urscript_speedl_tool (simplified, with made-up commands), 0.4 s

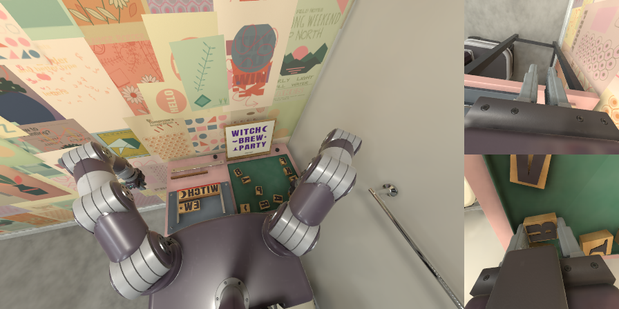R 356 875 329, -1 100 0, -24 0 97, 49. L -504 815 360, 0 100 0, -20 0 98, 17. Base. Head -12 54. Camera 900, 0 81 58, 100 0 0

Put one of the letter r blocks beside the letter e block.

right: speedl(in_tool([0.005, 0.002, -0.049, 0.00, 0.00, 0.00]), a=5)
right: rq_move(149)
left: speedl(in_tool([0.000, 0.000, 0.000, 0.00, 0.00, 0.00]), a=5)
left: rq_move(209)
set_base([0.000, 0.000, 0.000])
set_head([0.00, 0.00])
